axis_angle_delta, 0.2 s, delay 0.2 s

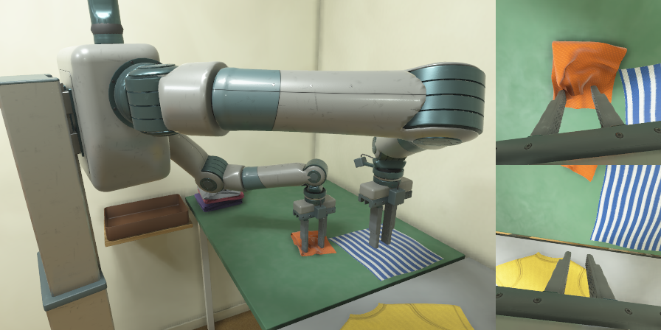R 570 -366 932, 0 0 -100, 98 -18 0, 30. L 566 -130 795, 0 0 -100, 98 -22 0, 50. Base. Camera -124 -812 1414, 52 79 -33, 83 -55 -3

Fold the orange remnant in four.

right position: 0.0 0.0 0.0
left position: 0.0 0.0 -0.3; gripper: 5.3
base: 0.0 0.0 0.0
